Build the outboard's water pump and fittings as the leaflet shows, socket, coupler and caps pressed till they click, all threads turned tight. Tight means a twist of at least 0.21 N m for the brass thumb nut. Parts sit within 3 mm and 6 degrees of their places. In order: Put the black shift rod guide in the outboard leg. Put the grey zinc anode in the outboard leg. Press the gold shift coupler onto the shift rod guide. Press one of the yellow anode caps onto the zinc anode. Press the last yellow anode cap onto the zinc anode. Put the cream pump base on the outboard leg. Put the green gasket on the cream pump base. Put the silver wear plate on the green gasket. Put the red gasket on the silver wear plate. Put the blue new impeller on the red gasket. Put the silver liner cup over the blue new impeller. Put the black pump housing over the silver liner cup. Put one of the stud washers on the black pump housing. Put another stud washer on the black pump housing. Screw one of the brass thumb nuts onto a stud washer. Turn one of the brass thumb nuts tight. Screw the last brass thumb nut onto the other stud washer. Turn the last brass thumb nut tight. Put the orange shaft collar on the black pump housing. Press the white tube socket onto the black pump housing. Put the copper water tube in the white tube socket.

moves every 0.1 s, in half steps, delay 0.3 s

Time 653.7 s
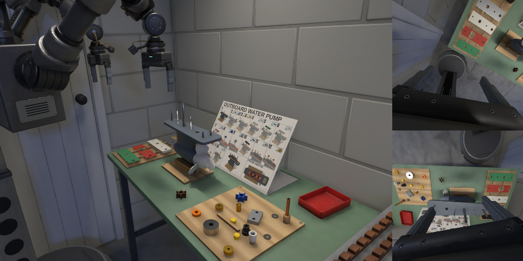C520 R465549490500600500423500564110e454464429 L391552554500600500577500436110e333449566

hold
R500494500 L500496500
R500484500e500484500 L500484500e500484500
R500466500e500466500 L500466500e500466500
R498450500e500452500 L498448500e498450500
R498440500e496446499 L498440500e494446499
R498442500e496448499 L498442500e496448499
R500446500e498450500 L500446500e498450498
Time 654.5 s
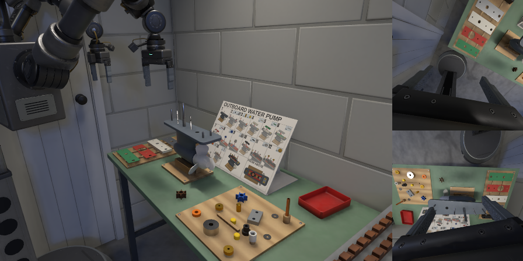C520 R465546490500600500423500564110e453461429 L391549554500600500577500436110e333447566

R500454500e500454500 L500454500e502454500
R500454500e500454500 L502454500e502454500
R500456500e500454500 L500456500e502454500
R500454500e500454500 L500454500e500454500
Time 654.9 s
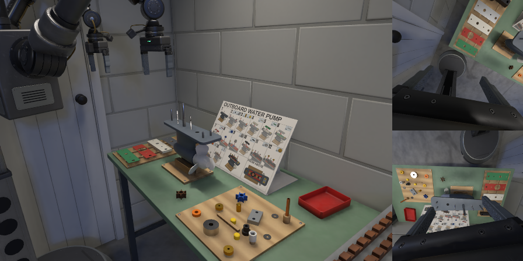C520 R465536490500600500423500564110e453452429 L390538553500600500577500436110e332437566

R500460500e504456501 L498460500e502456502
R498474500e506466501 L498474500e507466503
hold
hold
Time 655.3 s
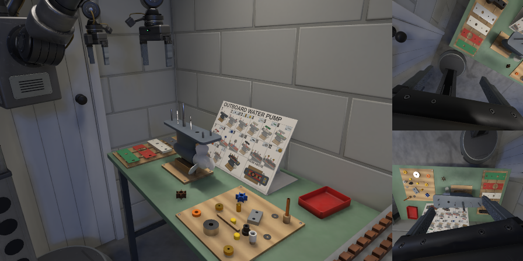C520 R465527490500600500423500564110e453443429 L391529553500600500577500436110e332428566

hold
hold
hold
hold
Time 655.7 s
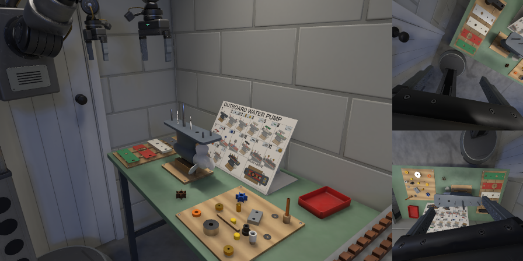C520 R465524490500600500423500564110e454439429 L391526554500600500577500436110e333424566

R500498500 B500500496
B500500488
B500500479
L502500498 B500500470
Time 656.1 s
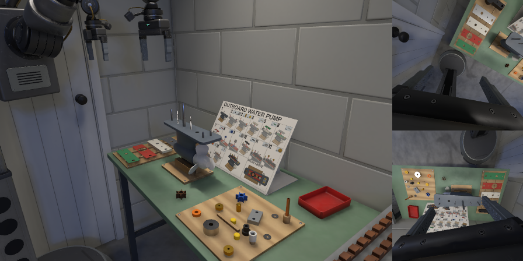C520 R465524490500600500423500564110e454439429 L391526553500600500577500436110e333424566

R499500496 B500500462
R499500496 B500500454
L500498498 B500500447
R500498498 B500500439
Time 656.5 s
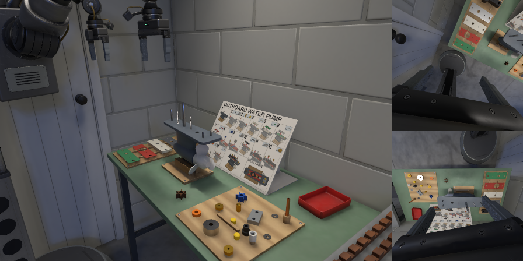C520 R465524481500600500428500569110e449439419 L395526549500600500573500431110e340424566

B500500434
L500500498 B500500429
R498500498 L500500498 B500500423
R498500498 B500500419
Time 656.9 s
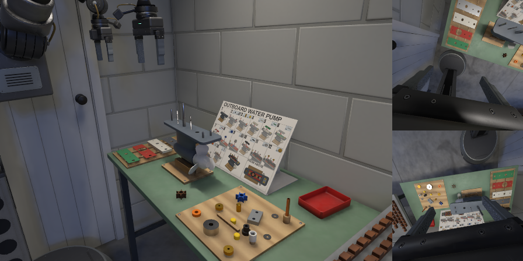C520 R463524458500600500439500580110e437439399 L405526537500600500561500421110e353424562

B500500416
B500500415
B500500413
B500500413
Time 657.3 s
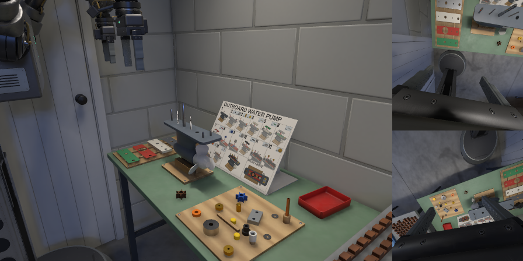C520 R456524432500600500456500590110e421439381 L414526521500600500544500410110e367424556

B500500414
B500500416
B500500417
B500500420
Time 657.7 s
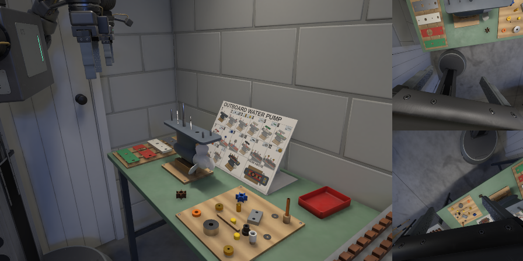C520 R440524401500600500479500598110e393439361 L421526498500600500521500402110e384424544

B500500425
B500500430
B500500436
B500500442
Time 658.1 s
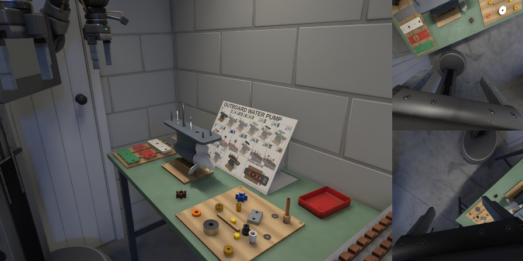C520 R414524374500600500506500600110e355439347 L422526472500600500495500400110e399424524

B500500449
B500500456
R502500502 B500500465
B500500472
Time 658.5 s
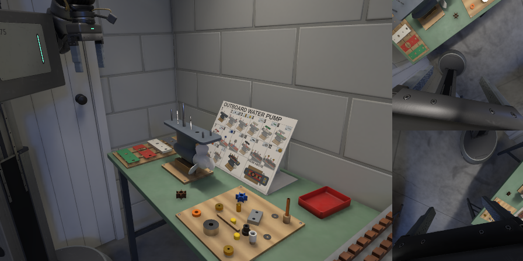C520 R396524361500600500522500598110e337439344 L419526456500600500479500402110e404424514

B500500481
R503498504 L503500504 B500500490
B504500498
B513500500
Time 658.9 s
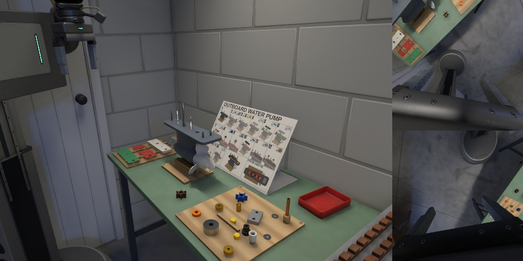C520 R382524354500600500532500595110e322439343 L415526446500600500468500405110e407424505

B526500501
B539500501
B549500501
B559500500
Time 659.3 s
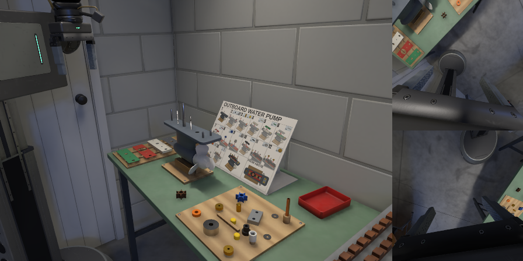C520 R381523353500600500534500594110e322439343 L416526445500600500466500406110e409424503

B565500500
B566500500
B566500500
B563500500
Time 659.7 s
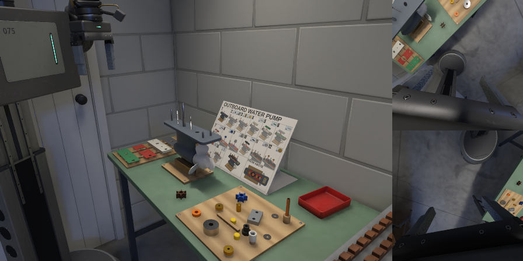C520 R400524346500600500534500594110e340439337 L435526438500600500466500406110e427424497

B557500500
B549500500
B537500500
B525500500
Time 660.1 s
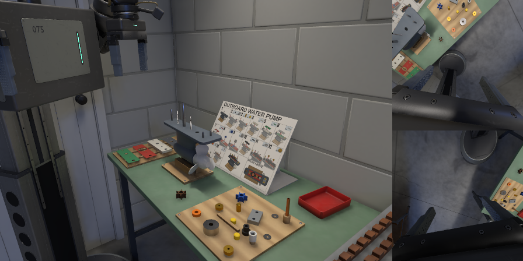C520 R426524337500600500534500594110e365439328 L461526429500600500466500406110e453424488

R491496504 B512500500
B503500504
B499500513
B499500525
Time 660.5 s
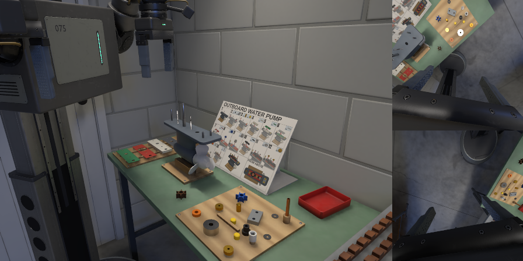C520 R443524331499600501534500594110e381439322 L477527423499600500467500406110e468424482

R505500503 L505500503 B500500536
R511502502 L509502503 B500500546
B500500554
R503498504 L501500504 B500500562
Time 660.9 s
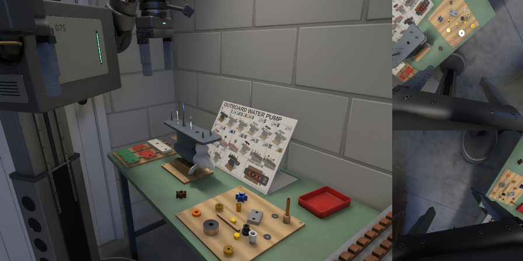C520 R445524333500600500531500595110e386439322 L477526426500600500470500405110e468424485

B500500569
B500500574
R500500502 B500500579
B500500582
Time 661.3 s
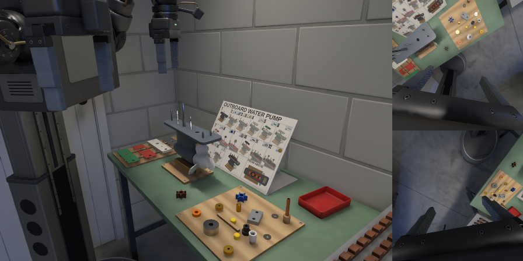C520 R465524344500600500516500599110e407439323 L482526440500600500484500401110e464424497

B500500585
B500500585
B500500583
B500500580
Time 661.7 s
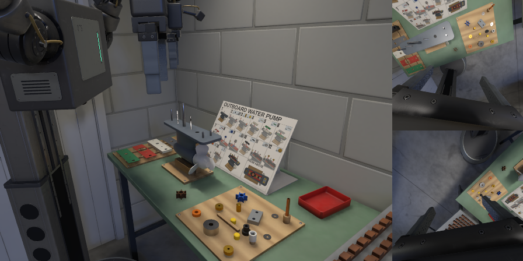C520 R489524364500600500494500600110e437438331 L484526462500600500507500400110e453424513

B500500577
B500500571
B500500566
B500500557
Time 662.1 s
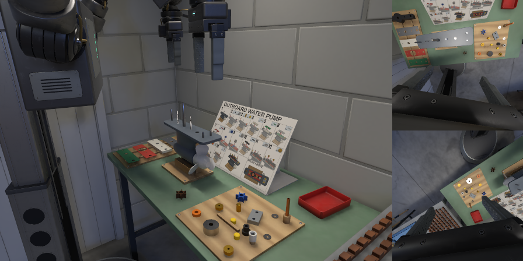C520 R509524391500600500470500595110e467438347 L481526485500600500530500405110e439424527

B500500548
R498498498 B500500538
B500500528
R499500496 B500500518
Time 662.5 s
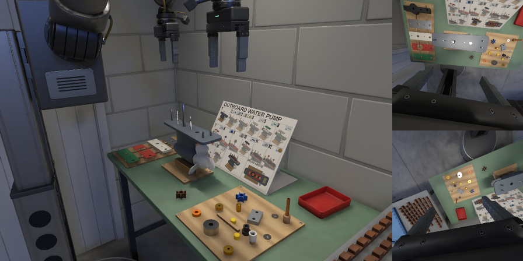C520 R520524416499600500453500588110e487438364 L474526503500600500548500412110e425424536

R499500494 L501500496
hold
hold
hold
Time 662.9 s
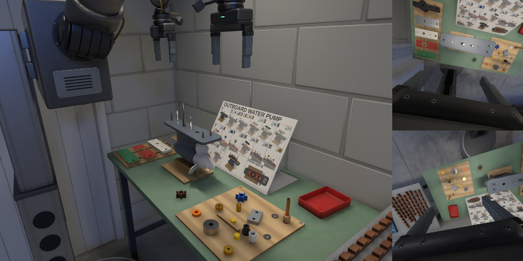C520 R523524428500600500445500584110e494438373 L470526510500600500555500417110e418424539

hold
hold
hold
R500500498
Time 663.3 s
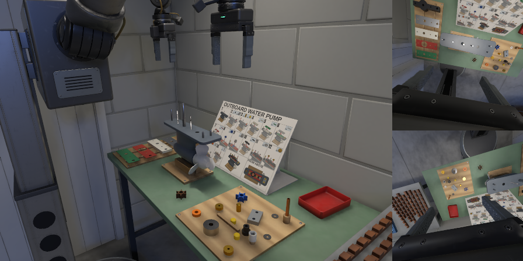C520 R523524427500600500445500583110e494439373 L470526510500600500555500417110e418424539

R501500494
R504500487502498500500
R505498481504496497500
R505500473504494497500e483506471
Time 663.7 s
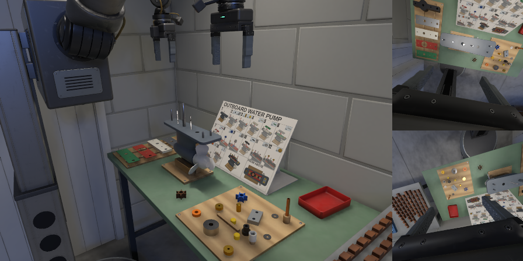C520 R523524427500600500445500583110e494439372 L470526510500600500555500417110e418424539

R506500466506494497500e478506467
R507502460506494499500e477512461
R506504456508492499500e478520453
R506510452508488497500e475524450
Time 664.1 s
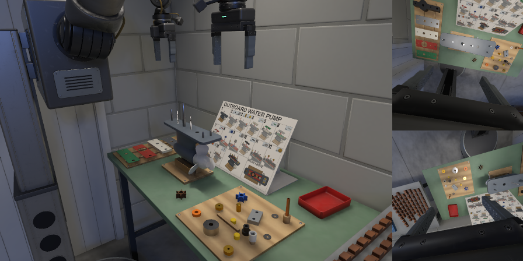C520 R524524424501600502443499582110e493440369 L470526510500600500555500417110e418424539

R505514450509486496500e472528446
R501518451510484498500e474536444
R500522451512482498500e473544442
R498530454514480498500e473550442
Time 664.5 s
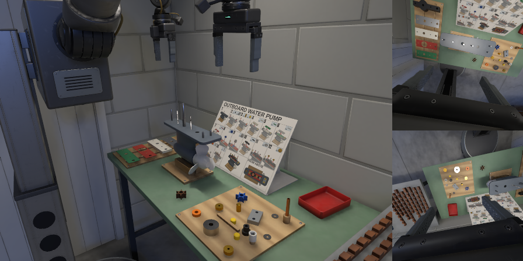C520 R525525416502600507439495579110e488443360 L470526510500600500555500417110e418424539

R495536460514476498500
R492544467516472497500
R492550475515468495500
R489556484517464495500
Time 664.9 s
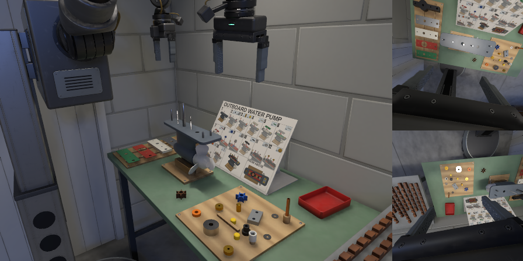C520 R525529407502599515430490570110e483451349 L470526510500600500555500417110e418424539

R487560496517460495500e497580462
R485562509517456495500e504584467
R485564521519450493500e514590477
R486564533519446491500e520586484
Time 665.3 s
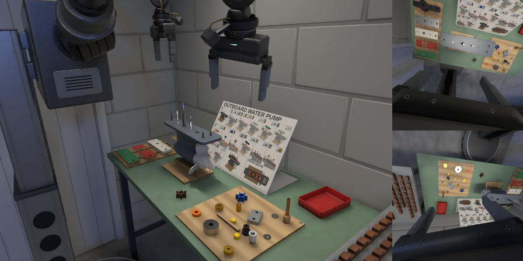C520 R524538402500596526417485553110e480465339 L470526510500600500555500417110e418424539

R483564544518442489500e530588497
R483560554518440487500e538584508
R484554560518436485500e543576515
R485548566517434483500e549564524
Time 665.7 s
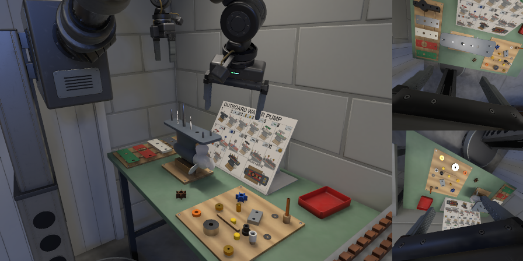C520 R521550405494592538404485522110e482481334 L470526510500600500555500417110e418424539

R486542568515430479500e557554533
R486534570512430478500
R488530567512428476500e559532544 Le502500500
R487526563510428476500e559522548
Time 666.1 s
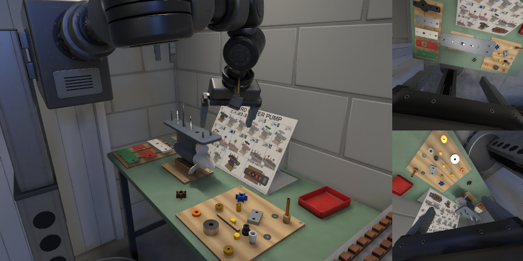C520 R518561415485588544402494480110e490496336 L470526510500600500555500417110e418424539

R492518556507426472500e558506553
R495516552505426471500e559494559 Le502500500
R499510541503430471500e550482554
R504506532499432472500e548474554 Le498502500
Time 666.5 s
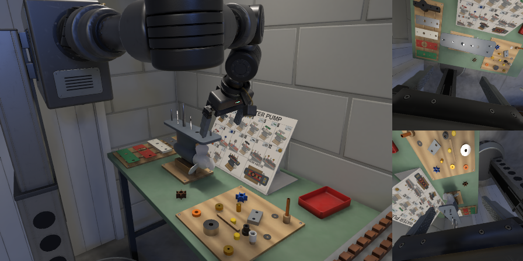C520 R516567428478588543422510439110e500503344 L470526510500600500555500417110e418424539

R506502523497434472500e542464554
R511498516495438472500e537462548
R514492510494442475500e531456547
R518492501492444475500e524450546
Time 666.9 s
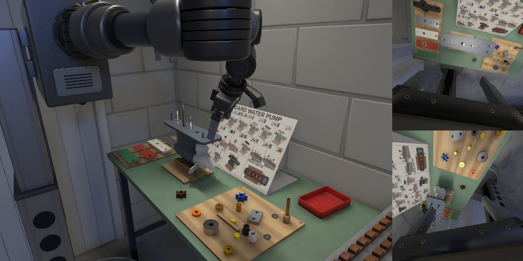C520 R515569436476591534462523411110e511500355 L470526510500600500555500417110e419423539

R522490496490448477500e520444543
R525486490490452477500e513448536
R524484488488458480500e510448531
R524484484489462482500e505452528
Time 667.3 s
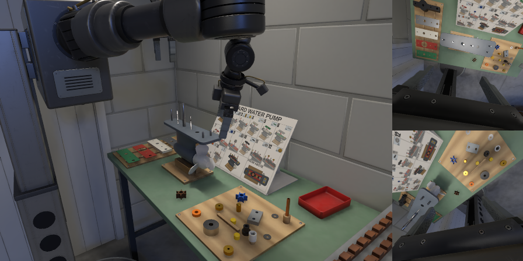C520 R518568438482596522503523403110e517492364 L470526510500600500555500417110e418424539

R524484484489468484500e502456524
R524482484489472486500e500458520
R520484484490476488500e499464516
R518486485490480490500e499468516
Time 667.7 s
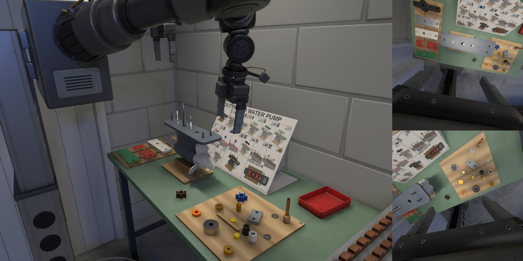C520 R523566436490599511534513407110e519482370 L470526510500600500555500417110e418424539

R514488487492484491500e498476513
R510490490495488495500e497482509
R507494493495492497500e499488506
Re499492504
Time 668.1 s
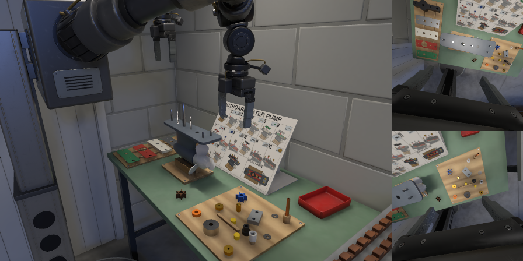C520 R527563433498600502551503414110e519474374 L470526510500600500555500417110e419424539

hold
hold
hold
hold
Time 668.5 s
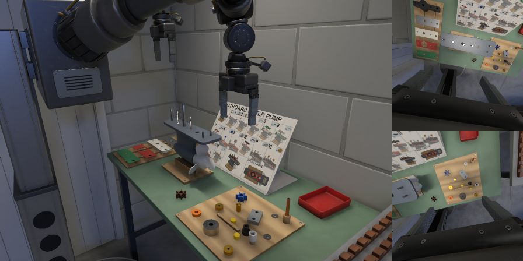C520 R529562431500600500555500417110e518473375 L470526510500600500555500417110e418424539

L500500500500498500500
L500500500500494500500
L500502500500490500500
L502504502500484500500
L502504502500478500500
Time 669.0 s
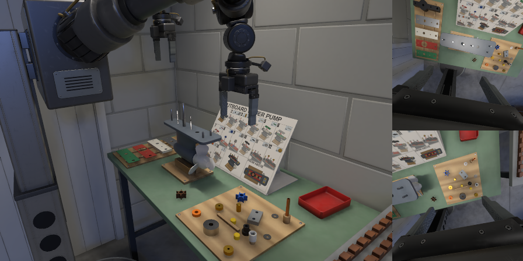C520 R528562431500600500555500417110e518472375 L470526510500600500556500417110e418424539

L504504501500472500500
L504506501500466498500
L506508501500460498500
L506508501498454500500e509506505
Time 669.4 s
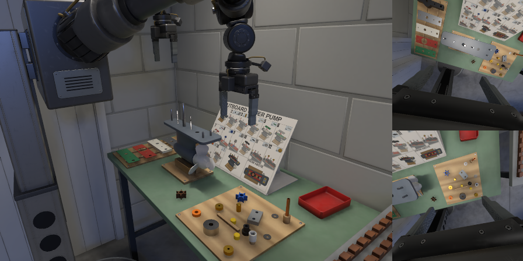C520 R529562431500600500555500417110e518472375 L470527510500600500565500424110e419425539

L506508501498450500500
L506510501498444500500
L507512503500440500500
L509512503500434500500
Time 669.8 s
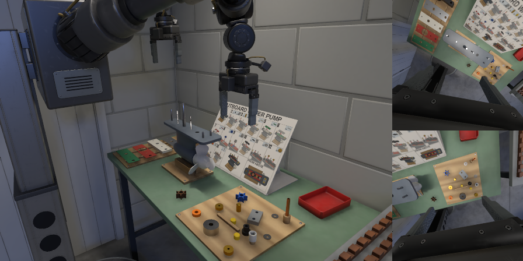C520 R529561431500600500555500417110e518472375 L472528510500600499585499448110e421426541

L509514505500430500500e514514510
L511514502498426498500e514514510
L509516503498424498500e514514510
L509516503498420500500
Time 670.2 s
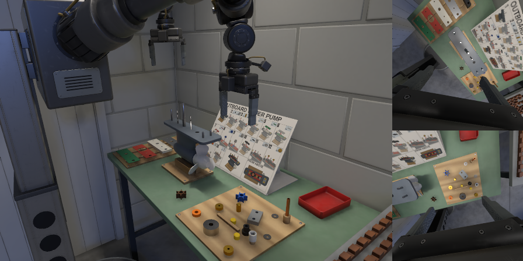C520 R529562431500600500555500417110e518472375 L473530510500600499598499481110e423429543

L509516505500416500500
L511516504498412500500
L511516502498412500500e516518511
L509518503498410500500e516520509
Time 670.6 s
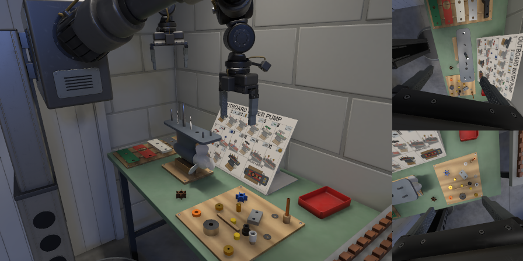C520 R528562431500600500555500417110e518472375 L475533511501600498595499532110e426431545

L507518505500408500500e516518507
L507520505498406502500e519524513
L509518505498406500500e519522513
L509520505498406500500e519524513
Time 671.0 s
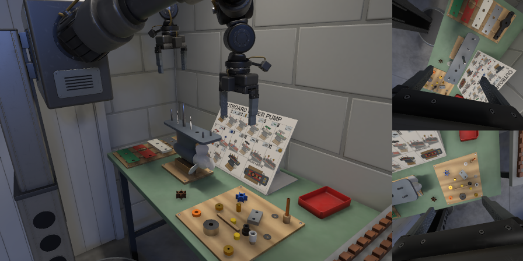C520 R529562431500600500555500417110e518472375 L477537512502600499555500583110e430436548

L509518505498406500500e516524511
L507520505498406502500e516524511
L505518505498408502500e516524511
L505520505500408502500e516524511
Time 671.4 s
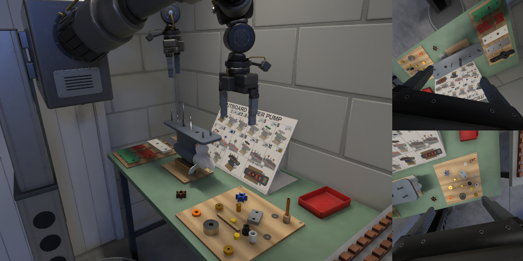C520 R529562431500600500555500417110e518472375 L479540512502600498504501600110e433440550

L505518505500410502500e514524512
L505520505500412502500e514524510
L505518505498416500500e512522512
L503518504498418500500
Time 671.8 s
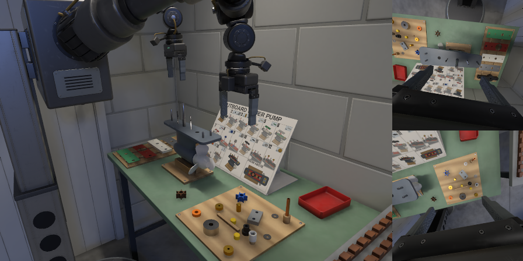C520 R528562431500600500555500417110e518472375 L480544513501600499447502585110e436444552

L503516506500420500500
L503516506500424502500
L503514506500428502500e509518505
L503514504500434502500e509516505
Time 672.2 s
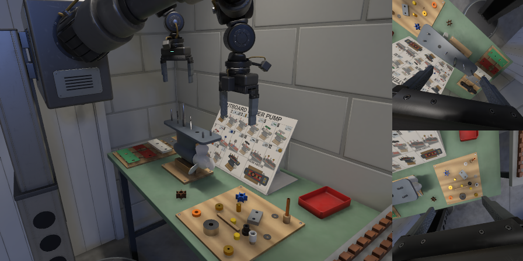C520 R529562431500600500555500417110e518472375 L481547514502600499410502544110e438449555

L501514504500438502500e507514503
L501512504500444500500
L501512504500448500500
L501510504500452500500
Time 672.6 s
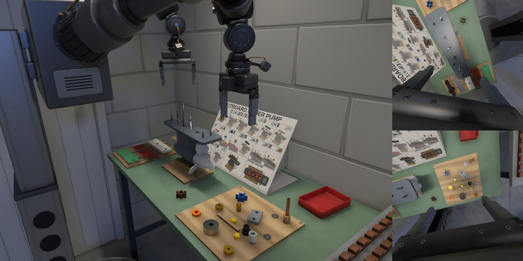C520 R529562431500600500555500417110e518472375 L481550515501600499400501499110e441453556

L501510504500458502500
L500508502500464502500
L500506502500470500500
L500504500500476500500
